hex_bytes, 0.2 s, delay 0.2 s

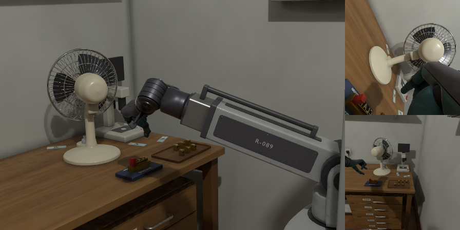R -118 389 1386, 16 83 53, -73 -26 63, 28, tips 15 15 122, 15 80 123, 6 36 86, -9 31 78, -18 32 70. Camera 557, -1 24 97, 100 3 0

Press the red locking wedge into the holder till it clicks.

800800800800800800B36800800800800800800800800800800800800800800800
